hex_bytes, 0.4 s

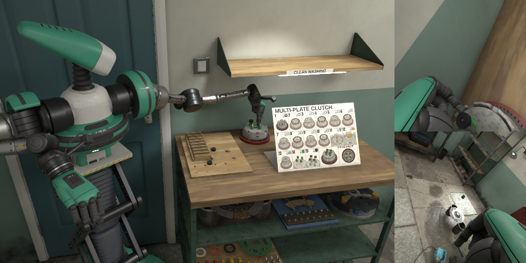R -251 524 566, 10 99 -9, 80 -13 -58, 5, tips 15 32 125, 16 61 126, 7 43 74, -10 40 66, -21 39 59. L 345 699 1560, -1 100 1, -47 1 -88, 15, tips 20 -25 124, 16 -65 125, 7 -45 64, -10 -42 56, -22 -42 51. Base. Camera 801, 0 44 90, 100 0 0

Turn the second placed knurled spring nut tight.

800800800800800800F278008008008008008008008008008008008008008008008037FF804800800800E8C7C17BD8007FE82080180080D87180180B86D80781F865800800800
